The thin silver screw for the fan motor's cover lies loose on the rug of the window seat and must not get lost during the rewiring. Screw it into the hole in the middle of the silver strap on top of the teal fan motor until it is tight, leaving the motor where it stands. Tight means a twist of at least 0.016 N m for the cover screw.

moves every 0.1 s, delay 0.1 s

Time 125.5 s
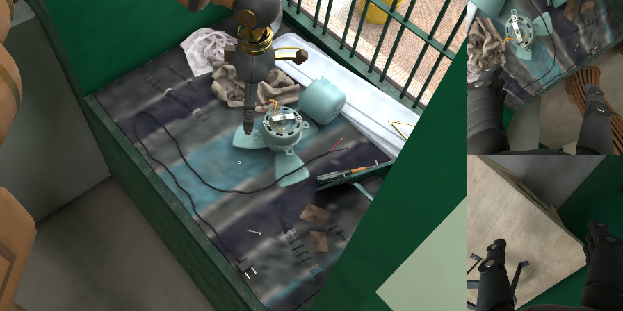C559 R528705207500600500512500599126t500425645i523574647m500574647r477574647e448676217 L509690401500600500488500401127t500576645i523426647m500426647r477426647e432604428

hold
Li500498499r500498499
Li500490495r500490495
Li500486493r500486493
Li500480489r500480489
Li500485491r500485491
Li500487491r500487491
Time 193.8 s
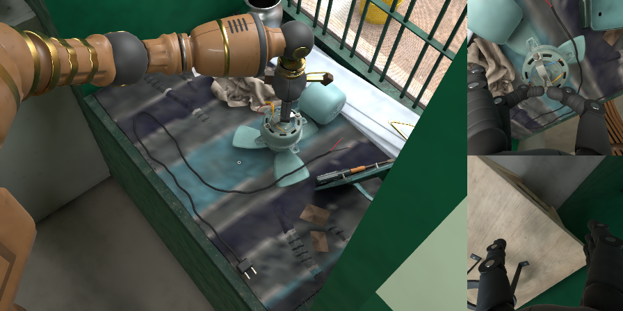C559 R528705207500600500512500599126t500425645i523574647m500574647r477574647e448676217 L530732422500600500482500402003t500511628i523408638m500491630r477406637e450659397

L500500500500550500500i500499499
L500500500500549500500
L500500499500549500500
L500500499500550500500
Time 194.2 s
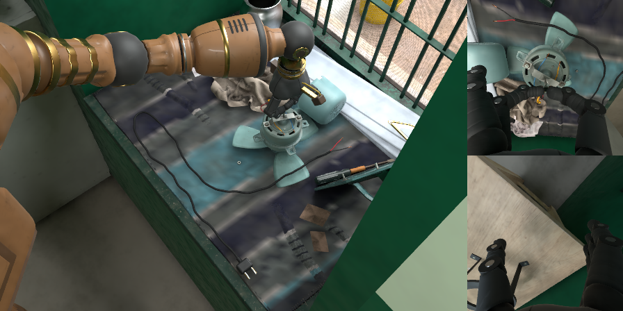C559 R528705207500600500512500599126t500425645i523574647m500574647r477574647e448676217 L530732422500600500419500441003t500511628i523408637m500491630r477406636e449659397

L500500500500549500500
L500500500500533500500
hold
L500500500500502501500
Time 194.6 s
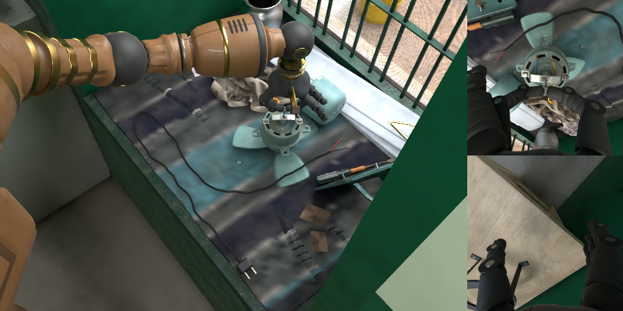C559 R528705207500600500512500599126t500425645i523574647m500574647r477574647e448676217 L531732422500600500400500503003t500511628i523408637m500491630r477405636e449659397

hold
hold
L499500500500521500500
L499500499500543500500
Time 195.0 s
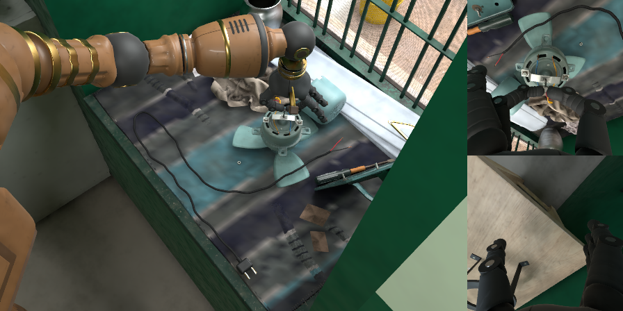C559 R528705207500600500512500599126t500425645i523574647m500574647r477574647e448676217 L531732422499600501400499505003t500511628i523408637m500491630r477405636e450659397

L500500499499550500500
L500500500499550500500
L499500500500551500500
L499500500500551500500
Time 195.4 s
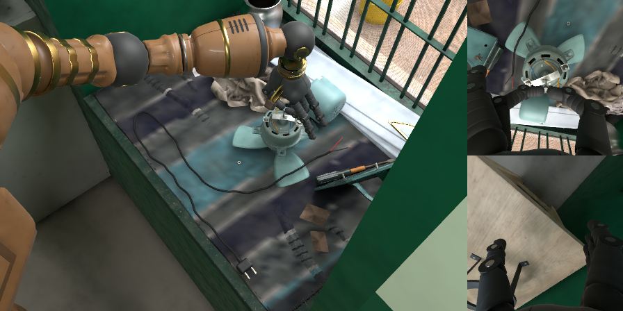C559 R528705207500600500512500599126t500425645i523574647m500574647r477574647e448676217 L530732422500600500434500575003t500511628i523408637m500491630r477405636e449659397

L499500500500551500500
L499500500500551500500
L499500500500551500500
L499500500500551500500
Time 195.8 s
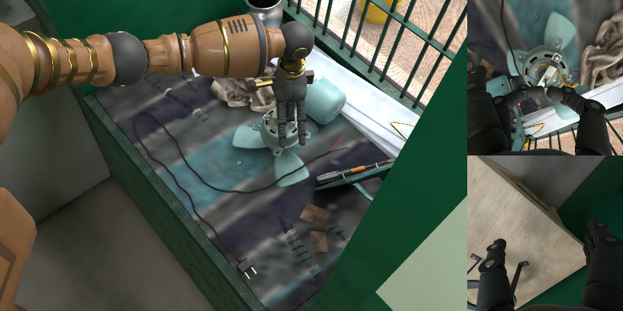C559 R528705207500600500512500599126t500425645i523574647m500574647r477574647e448676217 L530732422500600500496500600003t500511628i523408637m500491630r477405636e449659397

L499500500500551500500
L500500500500550500500
L500500500500550500500
L499500500500545500500
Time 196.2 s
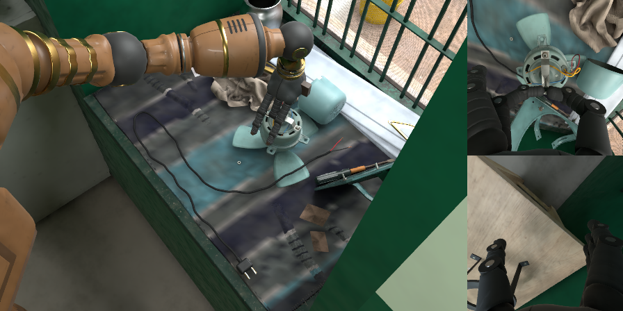C559 R528705207500600500512500599126t500425645i523574647m500574647r477574647e448676217 L530732422500600500574500567003t500511628i523408637m500491630r477405636e449659397

L499500500500526500500
hold
L500500500
hold
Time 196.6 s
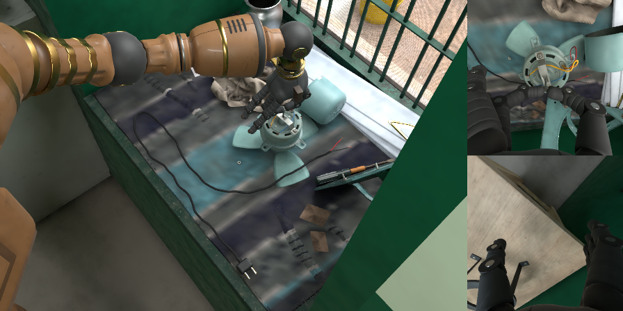C559 R528705207500600500512500599126t500425645i523574647m500574647r477574647e448676217 L530732422500600500592500540003t500511628i523408637m500491630r477405636e449659398

hold
L500500500500498500500t500499500i500499500m500503499
L500500500500496500500i500499500m500501500r500499500
L500500500500493500500t500501500i500501500m500499500
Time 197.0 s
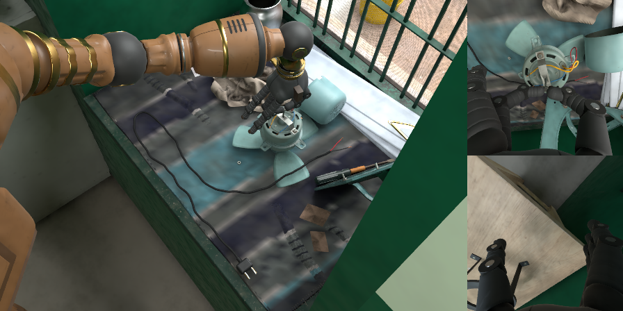C559 R528705207500600500512500599126t500425645i523574647m500574647r477574647e448676217 L530732422500600500591500542003t500512628i523407637m500491630r477405636e449659398

L500500500500487500500t500503500i500501500m500497500
L500500500500472500500t500504500i500501500m500496500r500500501
L500500500500457500500t500504500m500496500r500502502
L500500500500450500500i500498499m500497500r500499500
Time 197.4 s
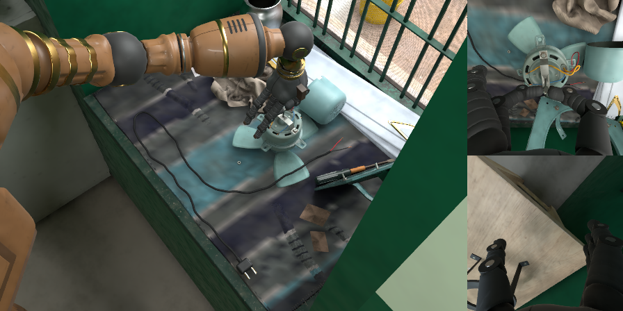C559 R528705207500600500512500599126t500425645i523574647m500574647r477574647e448676217 L530732422500600500573500569009t500514628i523409637m500488630r477404635e449659397

L500500500500449500500i500494496m500498500r500496497
L500499500500449500500i500492494r500495496
L500499500500449500500t500501501i500493494r500493494
L501499500500450500500i500494495r500496496
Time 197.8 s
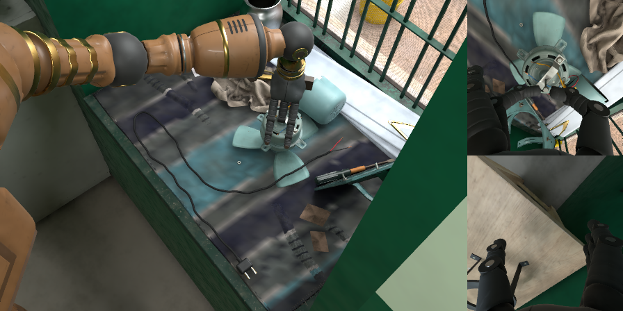C559 R528705207500600500512500599126t500425645i523574647m500574647r477574647e448676217 L530732422500600500513500599013t500516628i523404634m500486630r477403634e449659397

L501500500500450500500r500496496
L500500500500449500500m500499500r500496496
L500499500501449500500r500496496
L500499501501449500500
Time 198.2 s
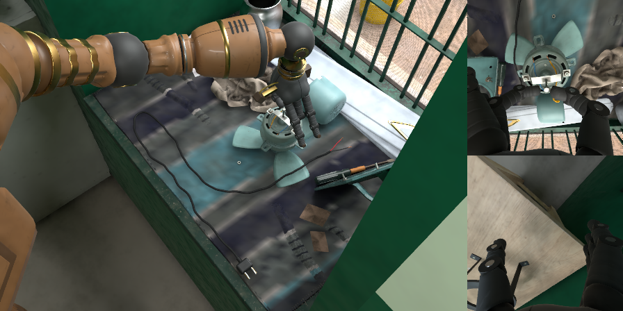C559 R528705207500600500512500599126t500425645i523574647m500574647r477574647e448676217 L530732422500600500440500580014t500517629i523398629m500486630r477402633e450659397

L500500500500450499500
L500500500500450499500
L499499501500449500500
L499499501500449500500r500496496
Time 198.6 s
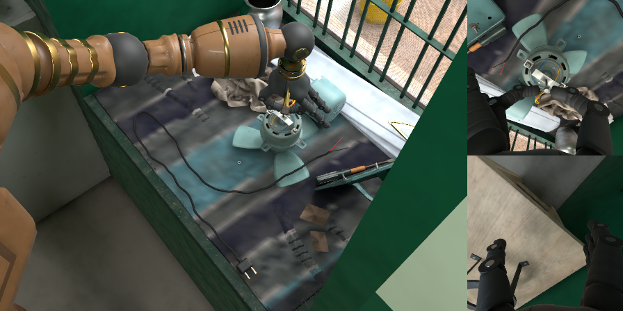C559 R528705207500600500512500599126t500425645i523574647m500574647r477574647e448676217 L531732422500600501401500516015t500517629i523398629m500485630r477402633e450659397

L500500500500449500500
L500500500500449500500r500494494
L499499500500450499500
L499499501500450499500
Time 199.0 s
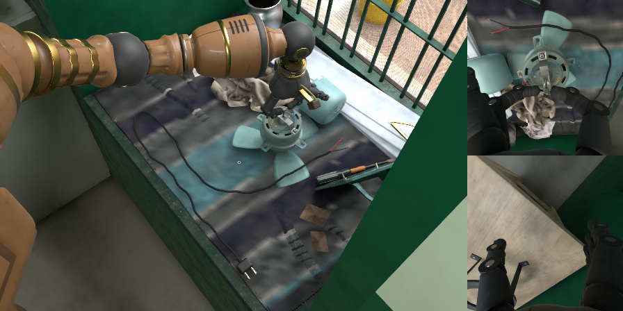C559 R528705207500600500512500599126t500425645i523574647m500574647r477574647e448676217 L531732422500600500419500442015t500517629i523398629m500485630r477402633e450659397

L499500501500449500500r500496496
L499500500500449500500
L500500499500449500500
L500499500500450500500
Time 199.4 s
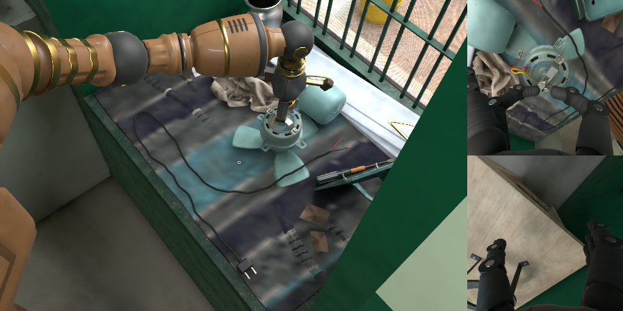C559 R528705207500600500512500599126t500425645i523574647m500574647r477574647e448676217 L530732422500600500492500400015t500517629i523398629m500485630r477401633e449659397

L499499500500450500500
L499500500500449500500r500496496
L499500499500449500500
L499500499500463500500
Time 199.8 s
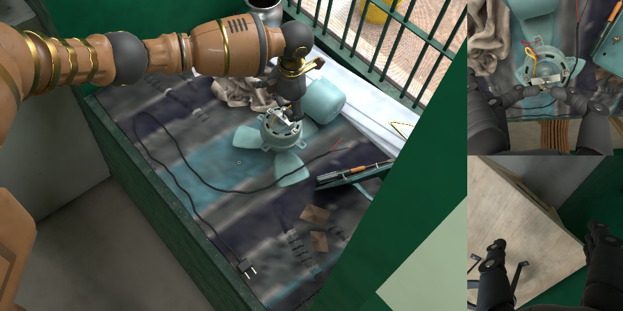C559 R528705207500600500512500599126t500425645i523574647m500574647r477574647e448676217 L530732422500600500556500417015t500517629i523398629m500485630r477402633e449659397

L500499500500484500500
L500499500r500496496
hold
Lt500499500
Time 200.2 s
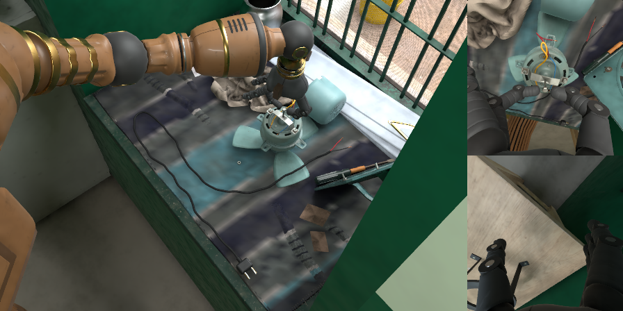C559 R528705207500600500512500599126t500425645i523574647m500574647r477574647e448676217 L530732422500600500580500441015t500517629i523398629m500485630r477402633e449659398

L500500500500500500500t500495500m500505500
L500500500500499500500
Lt500495500
Lt500496500m500505500
L499499500500502500500t500501500m500501500
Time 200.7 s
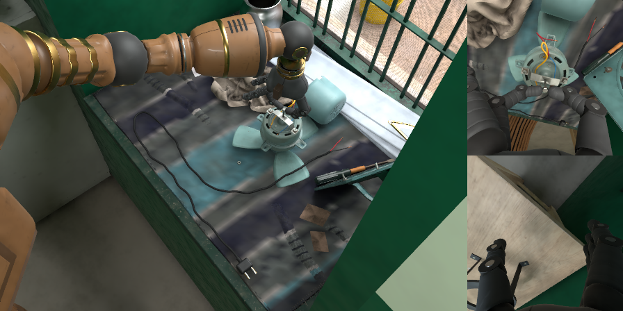C559 R528705207500600500512500599126t500425645i523574647m500574647r477574647e448676217 L530732422500600500581500441007t500513629i523398629m500489630r477402633e449659397

L499500500500505500500t500499498i500502502m500505497r500496497
L500500500500517500500t500496496i500506505m500509494r500499500
L500500500500535500500t500493495m500512493r500503503
L500500500500546500500t500494496i500506505m500509495r500507506
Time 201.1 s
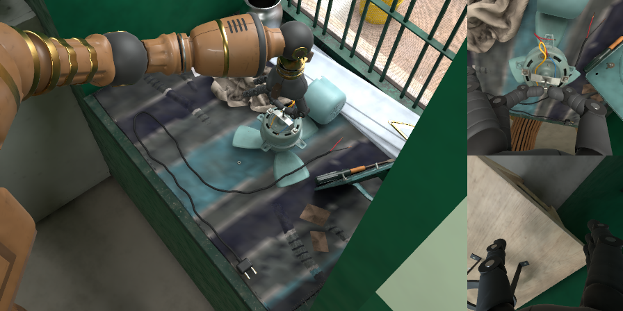C559 R528705207500600500512500599126t500425645i523574647m500574647r477574647e448676217 L530732422500600500573500432004t500512628i523399631m500491629r477400632e449659397

L500500500500550500500t500496499i500506505m500506498
L500500500500550500500t500498500i500507505m500503499r500502502
L500500500500550500500i500502501r500499499
L500500500500550500500i500498499r500497497
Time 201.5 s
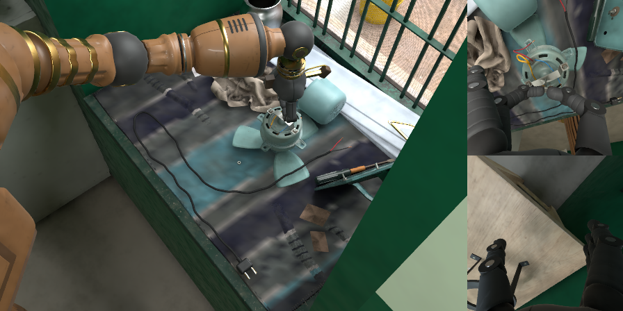C559 R528705207500600500512500599126t500425645i523574647m500574647r477574647e448676217 L530732422500600500509500400003t500511628i523407637m500492630r477407638e449659397

L501500500500549500500i500499499
L501500500500549500500r500501500
L500500500500550500500
L500500500500550500500
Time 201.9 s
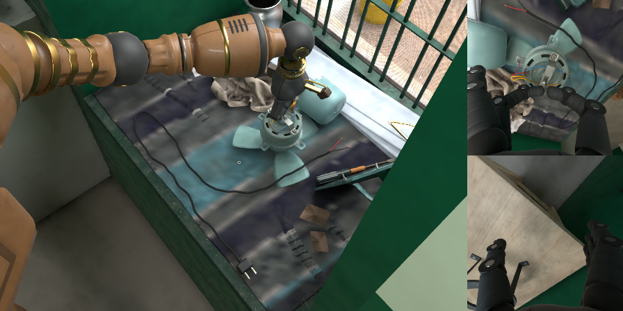C559 R528705207500600500512500599126t500425645i523574647m500574647r477574647e448676217 L530732422500600500431500428003t500512628i523408637m500491630r477406636e450659397

L500500500500550500500
L500500500500550500500
L500500500500540500500
L500500500500520500500
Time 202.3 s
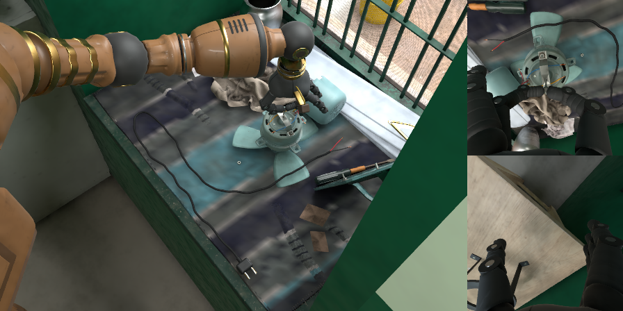C559 R528705207500600500512500599126t500425645i523574647m500574647r477574647e448676217 L530732422500600500400500494003t500512628i523408637m500491630r477407636e449659397

hold
hold
hold
hold
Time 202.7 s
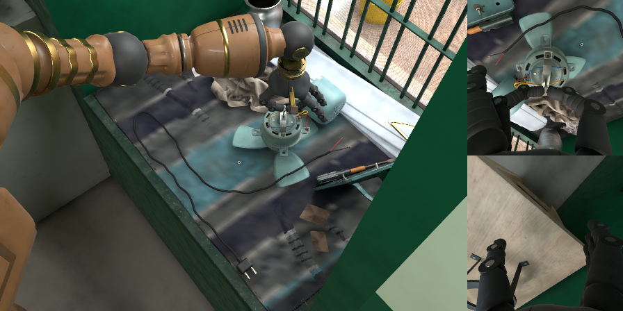C559 R528705207500600500512500599126t500425645i523574647m500574647r477574647e448676217 L531732422500600500400500504003t500512628i523408637m500492630r477407636e449659397

hold
hold
L500500500500522500500
L499500499500544500500
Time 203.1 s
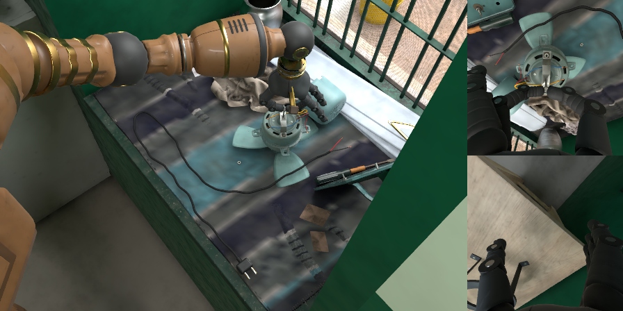C559 R528705207500600500512500599126t500425645i523574647m500574647r477574647e448676217 L531732422500600500400500508003t500512628i523408637m500492630r477407636e449659397

L499501499500550501500
L500501500500551501500
L500501500500551500500
L499501500500551500500
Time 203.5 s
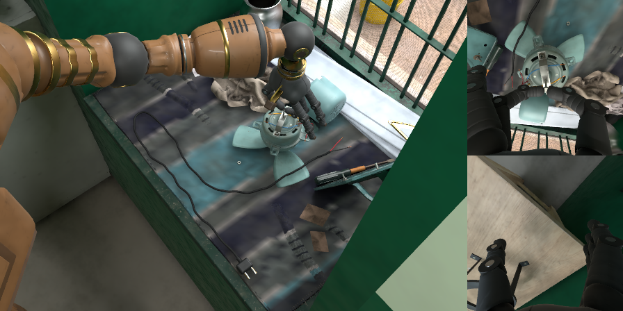C559 R528705207500600500512500599126t500425645i523574647m500574647r477574647e448676217 L530732422500600500427500568003t500512628i523408637m500492630r477407636e450659397

L499501500500551500500
L499501500500551500500
L499501500500551500500
L499501500500551501500
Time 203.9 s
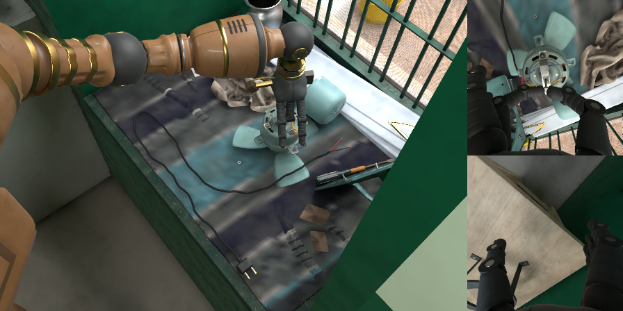C559 R528705207500600500512500599126t500425645i523574647m500574647r477574647e448676217 L530732422500600500496500600003t500512628i523408637m500492630r477407636e449659397

L499501501500551501500
L500501501500551500500
L500501501500551500500
L499501500500545500500
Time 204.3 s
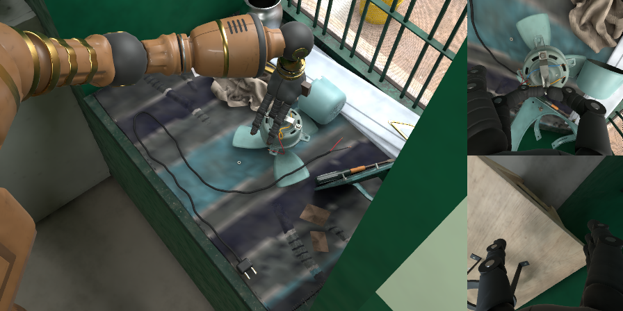C559 R528705207500600500512500599126t500425645i523574647m500574647r477574647e448676217 L530732422500600500568500574003t500512628i523408637m500492630r477407636e449659397

L500501500500525500500
L500501500500508500500
hold
hold
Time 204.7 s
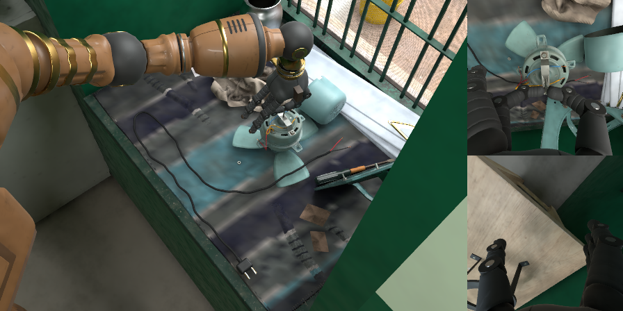C559 R528705207500600500512500599126t500425645i523574647m500574647r477574647e448676217 L530732422500600500592500539003t500512628i523408637m500492630r477407636e449659397

hold
L500501500500497500500i500499499m500504498
L500501500500495500500r500499500
L500501500500493500500i500498499
